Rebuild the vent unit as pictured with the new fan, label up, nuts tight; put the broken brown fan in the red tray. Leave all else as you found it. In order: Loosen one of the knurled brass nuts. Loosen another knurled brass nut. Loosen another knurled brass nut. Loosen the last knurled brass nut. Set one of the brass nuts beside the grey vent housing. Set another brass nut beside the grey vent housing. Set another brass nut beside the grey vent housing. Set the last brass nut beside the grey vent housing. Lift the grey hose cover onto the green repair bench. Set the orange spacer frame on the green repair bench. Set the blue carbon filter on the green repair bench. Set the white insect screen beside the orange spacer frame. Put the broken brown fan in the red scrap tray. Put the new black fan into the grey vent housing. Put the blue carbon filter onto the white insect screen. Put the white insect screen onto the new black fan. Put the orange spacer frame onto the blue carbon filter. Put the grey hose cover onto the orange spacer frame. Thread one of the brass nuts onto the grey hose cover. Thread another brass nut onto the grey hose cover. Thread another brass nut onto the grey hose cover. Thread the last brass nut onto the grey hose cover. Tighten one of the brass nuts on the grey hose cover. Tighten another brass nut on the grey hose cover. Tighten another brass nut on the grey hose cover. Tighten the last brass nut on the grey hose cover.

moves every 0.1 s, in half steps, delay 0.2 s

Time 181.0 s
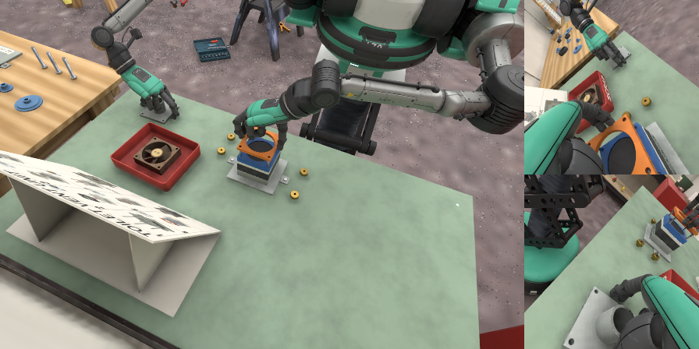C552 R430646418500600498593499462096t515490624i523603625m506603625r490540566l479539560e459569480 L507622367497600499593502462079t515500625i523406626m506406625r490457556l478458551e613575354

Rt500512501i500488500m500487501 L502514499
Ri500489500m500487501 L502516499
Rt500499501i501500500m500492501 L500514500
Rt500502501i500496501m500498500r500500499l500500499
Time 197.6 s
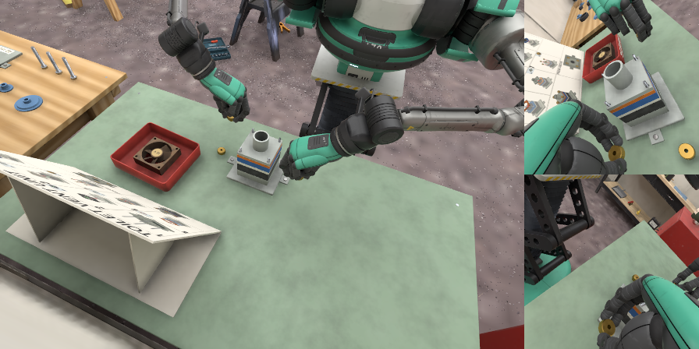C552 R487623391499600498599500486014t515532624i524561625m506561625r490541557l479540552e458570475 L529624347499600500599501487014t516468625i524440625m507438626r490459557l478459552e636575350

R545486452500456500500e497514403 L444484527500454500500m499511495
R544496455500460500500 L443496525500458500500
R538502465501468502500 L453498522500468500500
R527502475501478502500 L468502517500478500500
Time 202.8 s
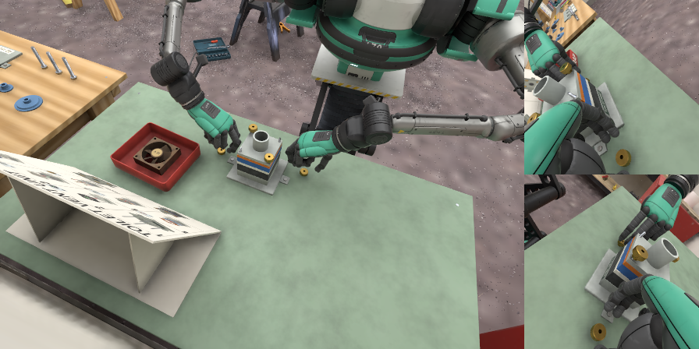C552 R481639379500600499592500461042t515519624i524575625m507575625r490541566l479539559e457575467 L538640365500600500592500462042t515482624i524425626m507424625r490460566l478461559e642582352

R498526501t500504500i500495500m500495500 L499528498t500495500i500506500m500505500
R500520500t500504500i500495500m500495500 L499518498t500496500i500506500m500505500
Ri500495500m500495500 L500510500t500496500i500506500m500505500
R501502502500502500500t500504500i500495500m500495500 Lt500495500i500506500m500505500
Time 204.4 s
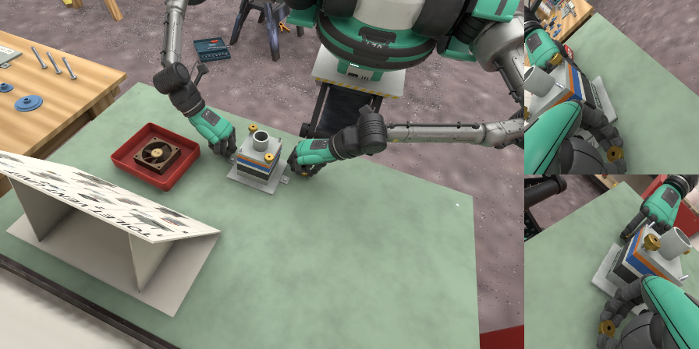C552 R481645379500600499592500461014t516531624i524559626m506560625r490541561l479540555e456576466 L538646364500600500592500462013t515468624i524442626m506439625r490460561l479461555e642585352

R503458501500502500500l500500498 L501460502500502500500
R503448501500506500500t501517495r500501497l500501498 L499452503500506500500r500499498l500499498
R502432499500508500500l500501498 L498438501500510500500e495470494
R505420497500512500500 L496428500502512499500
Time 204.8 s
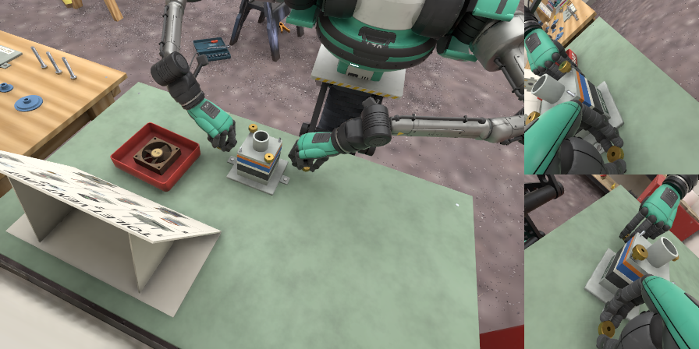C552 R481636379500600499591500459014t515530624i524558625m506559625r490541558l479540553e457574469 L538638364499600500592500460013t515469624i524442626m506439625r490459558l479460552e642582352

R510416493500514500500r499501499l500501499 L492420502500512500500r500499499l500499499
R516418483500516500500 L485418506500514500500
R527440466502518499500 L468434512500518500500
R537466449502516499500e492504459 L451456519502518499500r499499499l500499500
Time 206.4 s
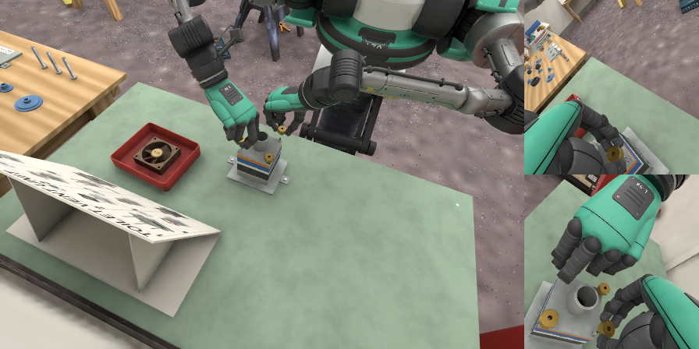C552 R495615361500600497577498437014t515530624i524558625m506559625r490542556l478542551e456574456 L519617371500600501578501438013t515469624i524442626m506439625r490457556l478458551e619574352

R501516502 L498516501
R500514500500506500500 L500514500500506500500
R500514500500514500500 L500512500500514500500
R500510500500526500500 L500508500500528500500
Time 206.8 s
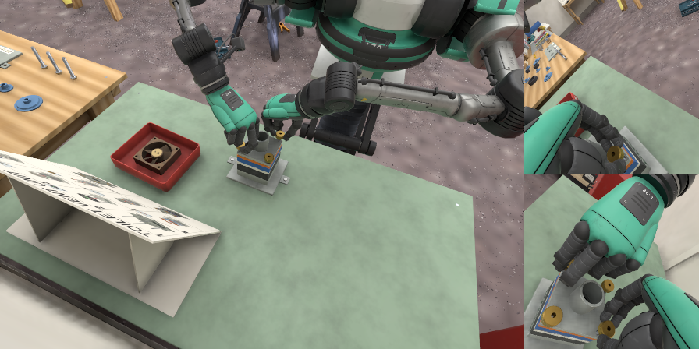C552 R495619361500600495576497435014t515530624i524558625m506559625r490542556l478542551e456575458 L519621371500600503577502436013t515469624i524442626m506439625r490457556l478458551e618577352

R500504500500540500500 L500504500500540500500
R500502500499546498500 L500500500500544500500
R500502500499546498500 L500500500499546498500e455494514
R500502500500544500500 L500500500499544498500
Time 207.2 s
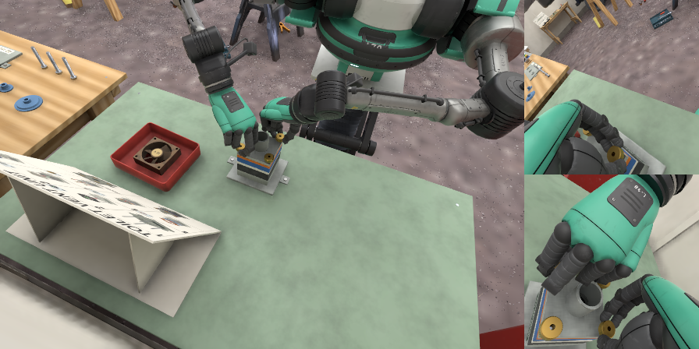C552 R495621361499600495560497420014t515530624i524558625m506560625r490542556l478542551e456574461 L519622371500600503561502421013t515469624i524442626m506439625r490457556l478458551e614579354

R499500498500540500500 L500500500500540500500
R499500498500524500500 L500500500500524500500
hold
hold
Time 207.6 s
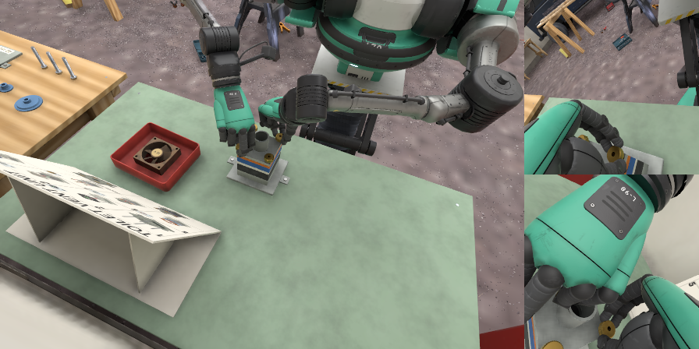C552 R495621361499600495533496406014t514530624i524558625m506559625r490542556l478542551e456573464 L519622371501600503534502406013t516469625i524442626m506439625r490457556l478458551e605578357

R500502500t501513496i499494498m500494497r500501499 Lt500486496i499507497m500506498
Rt500504499i500498499m500498499r500501500 Lt500495499i500502499m500502499
Rt500499500i500501500m500501500r500499500 Lt500501500i500499500m500499500
R500500500t500499500i500501500m500501500r500499500 Lt500501500i499499500m500499500
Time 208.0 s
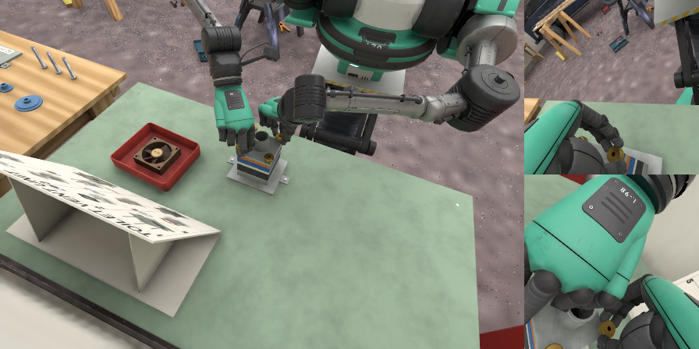C552 R495621361498600495532496405014t514530624i524558625m506560625r490542556l478542551e456573464 L519622371502600502533502406014t515469625i524442625m506439625r490457556l478458551e604578357

R500494500t500498500i500502500m500502500 L500494500t500502500i499498500m500498500
R500484500t500498500i500502500m500502500 L500486500t500502500i500498500m500498500
R500474500t500495500i500507500m500507500r500500502l500499501 L500474500t500505500i500493500m500495500r500501501l500501501
R498470501501498502500t501490500i500513500m500512500r500499504l500500503 L504470500497498499500t500509500i500487500m500490500r501503503l500500503
R485478506509482509500t501486500i500517500m500516500l500499504 L515476494491482491500t500513500i500484500m500485500r500502506l500501504
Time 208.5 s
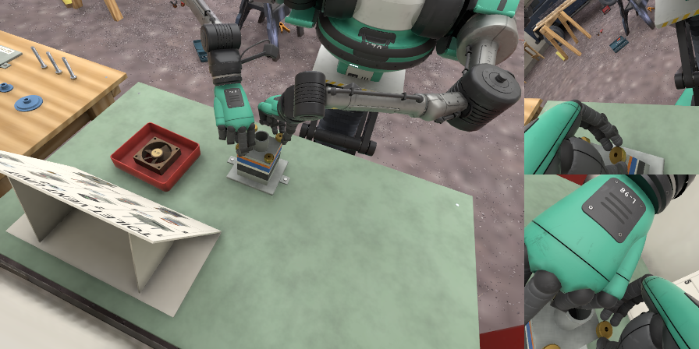C552 R495618360498600495532496405022t514526624i524563625m506564625r490541557l478542551e456573464 L519619371502600503533502406022t515473625i524437626m506435625r490458556l478458551e604577357

R472484508519464515500t500483500i499518500m500517500r500499506l501497504 L527484486483464484500t500516500i500483500m500483500r500501504l501502506e536466483
R462486509526450520500t500482500i499517500m500517500l501498504 L535488480476450481500t500517500i500484500m500483500r500500503e549454481
R456486511528444524500t500482500i500517500m500517500r500500504l501499504 L540486477473444478500t500517500i500483500m500483500r500500502l500500502
R454484515529442526500t500483499i500517500m500517500r500500502l500500502e502494443 L543486478472442476500t500517499i500483499m500483499r500500502l500500502
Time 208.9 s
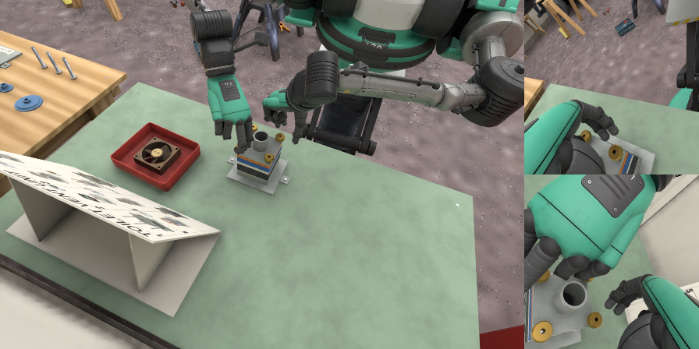C552 R489614363488599506553511416063t515507624i524585626m506585626r490540563l479539557e456573459 L524615368513599492554487417061t515491625i523416626m506415626r490460562l478460557e611570354

R455486517529442526500t500487499i500514499m500516500r500500502l500500502e504492446 L540486477472442476500t500516498i500485499m500484500r500500502
R460488514529444526500i500509499e506494443 L533488481473444478500i500490498m500490500r500500502
R467496510528450524500e507496449 L526494484476448481500r500500502l501501501
R482514505517470516500 L515514490486468487500
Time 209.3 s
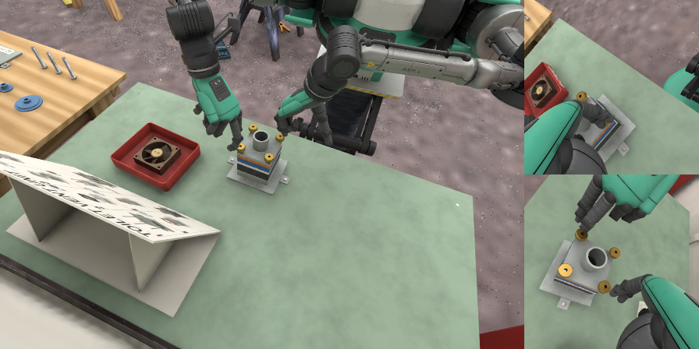C552 R479611366468594515576535445096t515489623i524604625m506604626r490540566l478539559e456572450 L533612363533593483576463447096t515510624i524397625m506396626r490460564l478460559e616561353

R496526500505490506500 L503526496
R500522500 L498522501
hold
R501500502500500500500
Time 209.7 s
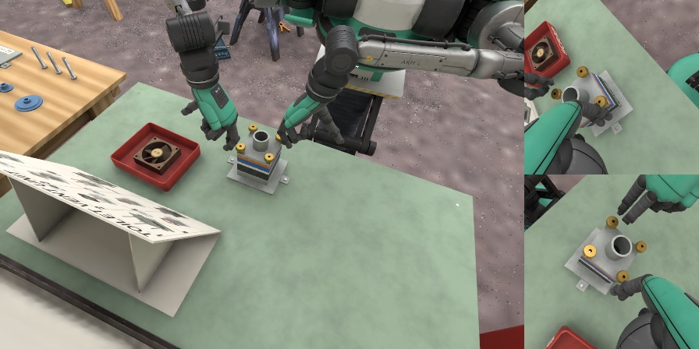C552 R476614367457588517581547464096t515488623i524604625m506607626r490540566l478539560e457573444 L535616361543588482582453466096t515512623i524394624m506394626r490460566l479461560e616557354

hold
hold
R500500500 L500500500
hold
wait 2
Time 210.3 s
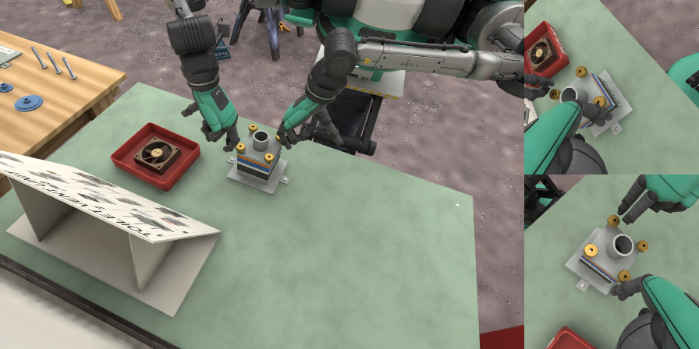C552 R476615367457588517581547464096t515488623i524604625m506607626r490540566l478539560e457573444 L535616361543588482582453466096t515512623i524394624m506394626r490460566l479461560e616557354

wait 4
Lm500501500
Li497500500m499519498
Li494500500m498549483
Li493500500m500556459
Li495500500m501537454
hold
hold
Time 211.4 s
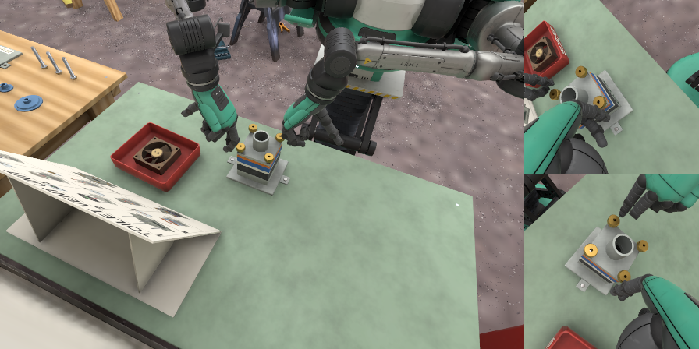C552 R476615367457588517581547464096t515488623i524604625m506607626r490540566l478539560e457573444 L535616361543588482582453466075t515513623i517394624m505451595r490460566l479461560e616557354

Lm500501496
Lm500500498
hold
Rm500499500
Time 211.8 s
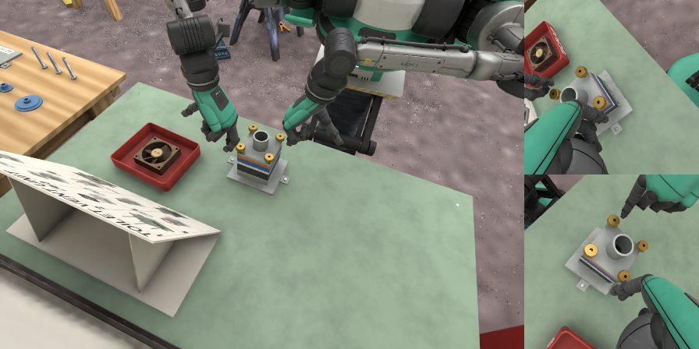C552 R476615367457588517581547464096t515488623i524604625m506607626r490540566l478539560e457573444 L535616361543588482582453466072t515513623i516394624m506457575r490460566l479461560e616557354

Ri497501499m499483499
Ri494501499m498454486
Ri493502499m499443461
Ri495503498m501461454
Rm501485466
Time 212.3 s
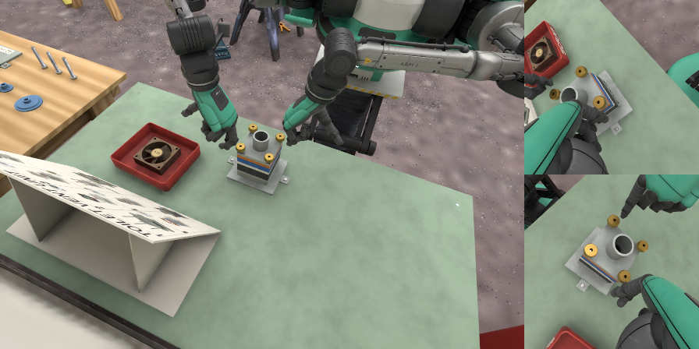C552 R476615367457588517581547464090t515488623i520602625m505583623r490540566l478539560e457573444 L535616361543588482582453466072t515513623i516394624m506456574r490460566l479461560e616557354

hold
Rm500499495
hold
hold
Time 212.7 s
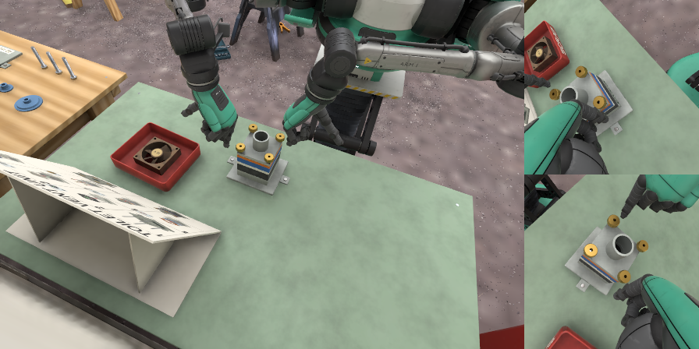C552 R476615367457588517581547464070t515488623i516601625m506544576r490540566l478539560e457573444 L535616361543588482582453466072t515513623i516394624m506456574r490460566l479461560e616557354

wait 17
R523500515 L483500498
R549500524 L463500499
R555500503 L452500516
R547500473 L455500535
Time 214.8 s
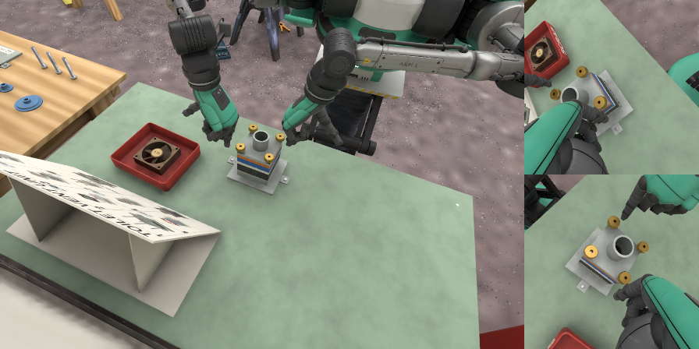C552 R479615369456588517581547464069t515488623i515601625m506544574r490540566l478539560e457573445 L533616361543588482582453466072t515513623i516394624m506456574r490460566l479461560e612558355

R515500459i499507498 L486500543e486490507
R479498459i497513496 L523500540
R453498484i491510496 L547500505500500500500i502500500
R449502515 L548502471i501502501
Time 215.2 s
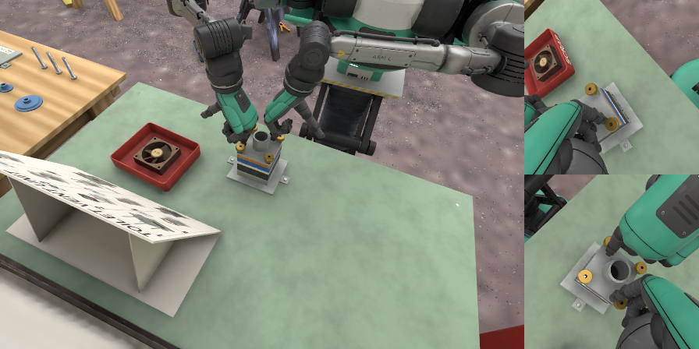C552 R486615365457588518582547466072t515488623i523606624m506544574r490540566l478539560e458574438 L527616368543588482582453466073t515512623i514392623m506456574r490460566l479461560e609557356

R477502539i494491503 L516502456i499504502
R511504544i501487506 L475500461i498502501
R539506523i504485508 L453498497i499500500
R546504501i506481509e508498467 L458496533i499500500e456494516
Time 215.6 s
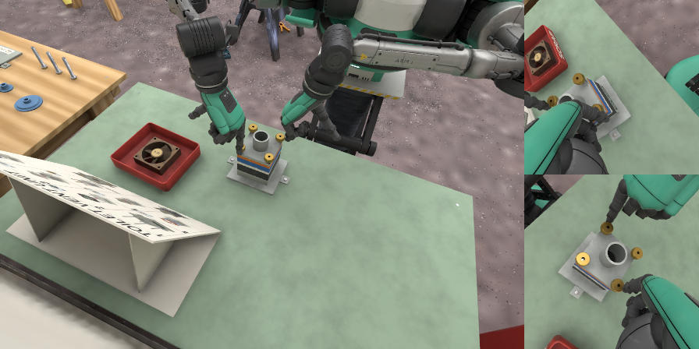C552 R480614365457589516580546461078t515488623i509618617m506544574r490540566l478539560e457573444 L533616362543589483582454466072t515513623i516395624m506456574r490460566l479461560e612558355

R512500476i506480509 L489496548
R475500468i505486505 L524500542i501499500
R451500492 L546500506
R448502525 L547500473
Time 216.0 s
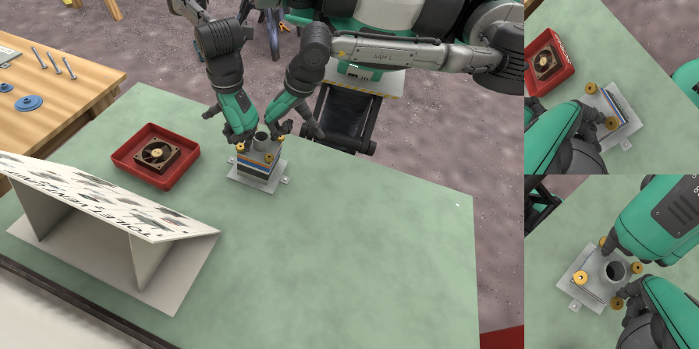C552 R486615364457589517581546464072t515488623i516607623m506544574r490540566l478539560e458573438 L527616368543588482582453466073t515513623i514392623m506456574r490460566l479461560e609557356

R479502547 L516500458i499507502
R519500542i502499501 L481500458i495507502
R541500506i499508498 L456500484i493502500
R542502472i499509497 L452502520i496496499e456492518
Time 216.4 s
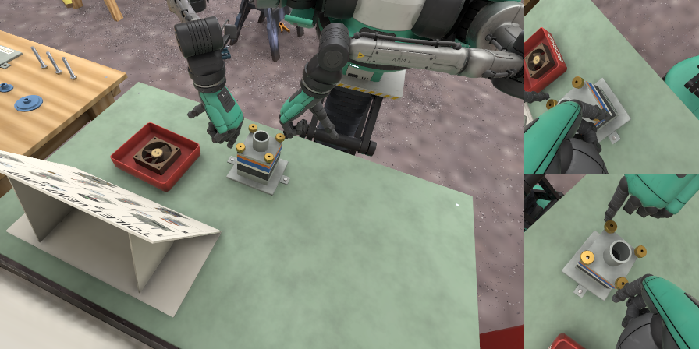C552 R480615369457589517581546464067t515488623i516596627m506544574r490540566l478539560e457573445 L533616363543588482581453465070t515513623i519398625m506456574r490460566l479461560e612558355

R512502458 L483502540i499492498
R475498461i497509497 L521500545i501489497
R452498491i494502499 L548500514i504495499
R451500523 L550500479
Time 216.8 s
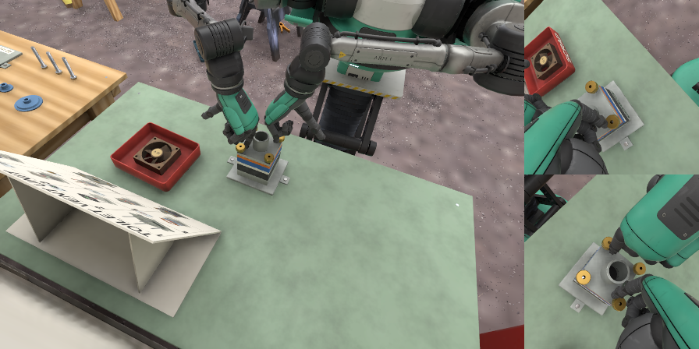C552 R486615364457589517581546465073t515488623i519609623m506544574r490540566l478539560e458574438 L527616367543588482582453466073t515512623i511393623m506456574r490460566l479461560e609557356

R482500543i499492503 L521500458i502508504
R519502542i504492504 L483500455i498512505
R547502512i505497502 L457500482i493509503
R544500473i503502500 L452502507i487505501
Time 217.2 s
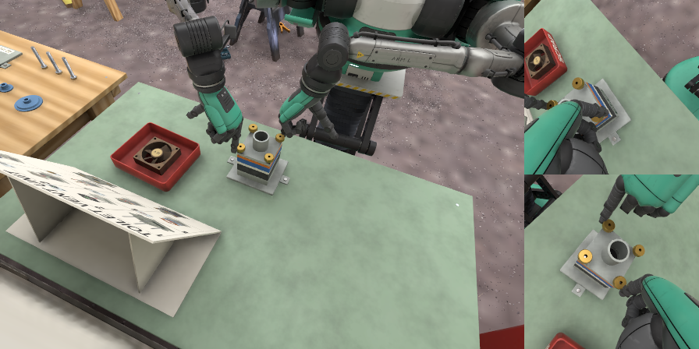C552 R479615367457589517580546462072t515488623i510606623m506544574r490540566l478539560e457573444 L533616365543589482581454464075t515513623i524388622m506456574r490460566l479461560e614557354

R509502452i501502499e509496457 L477502521i485496498e488486508
R471504457i500503499 L509498522i485486495
R448504491i499501499 L533500499i487485494
R448502527 L540500473i489489495
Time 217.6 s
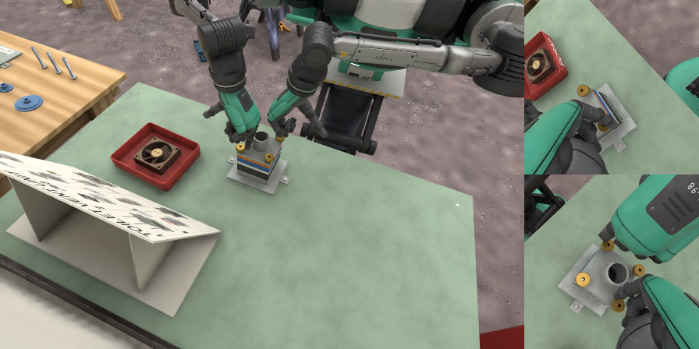C552 R487614365456588517581547465071t515488623i517605624m506544574r490540566l478539560e458573439 L528616368544588482580453463065t515512623i523408628m506456574r490460566l479461560e607558357

R481502546i501496502 L514500457i489495496
R520502544 L479500455i489504499
R541502506 L456500476i486507500
R540504468 L449502497i482507500
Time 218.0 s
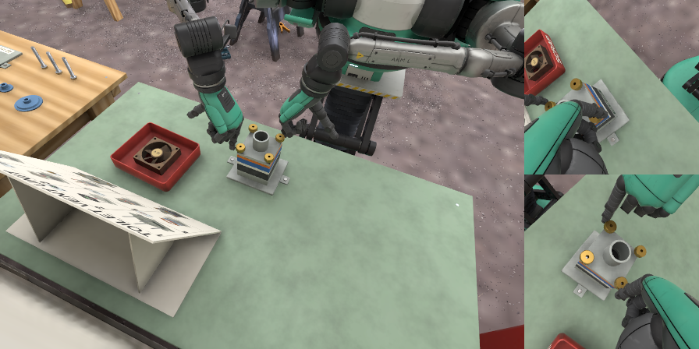C552 R480615369457589517581546464070t515488623i515603625m506544574r490540566l478539560e457573445 L533616366543589482580454462075t515512623i522389622m506456574r490460566l479461560e612558355

R508506451 L475502513i480504499e486488507
R471504457 L510502515i481505499e521480496
R452500491i498499500 L543500500i493512502
R454498528 L553498477i495514503
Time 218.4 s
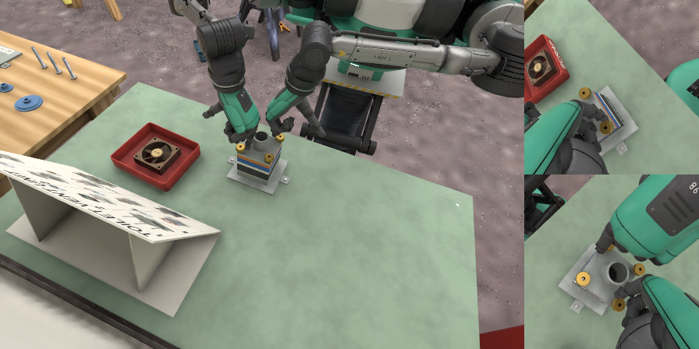C552 R487615365457588517581547464072t515488623i517607624m506544574r490540566l478539560e458574439 L527616368543588482580453463073t515513623i510393622m506456574r490460566l479461560e607558357

R486498548i500497501 L526500459i497522506
R525498539i501501500 L492502454i498531511
R547500503 L472502476i499532512
R547500469e508498462 L470504516
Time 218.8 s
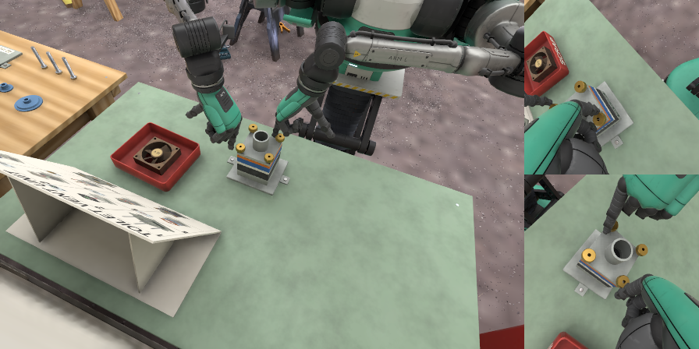C552 R479615369457589517581546464070t515488623i514603625m506544574r490540566l478539560e457573445 L530616365542589482582454464079t515513623i509380616m506456574r490460566l479461560e612558355

R516498456i499505498 L491500539i502496499
R477496460i497507497 L523500540i503487497e518488495
R453498493i496501499 L543502523i504484496e541490488
R453498531 L548502507i505486496
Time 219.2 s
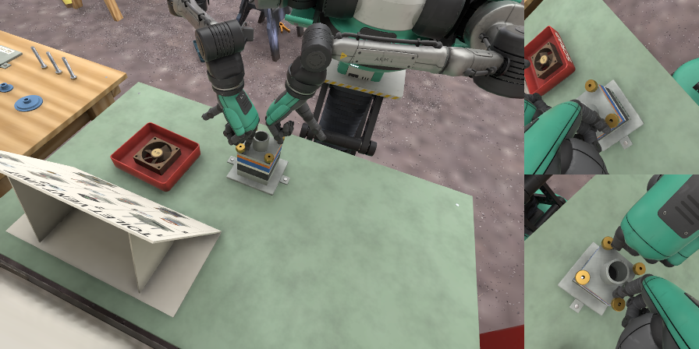C552 R486615363457588518581547465072t515488623i517607623m506544574r490540566l478539560e459573437 L528616364543588482583453469066t515512623i511407626m506456574r490460566l479461560e610557356

R486494552 L522504491i507489497
R523494544i501502499 L482500478i507490497
R543500505 L457500495i505494498
R541504470 L450502521i502493498
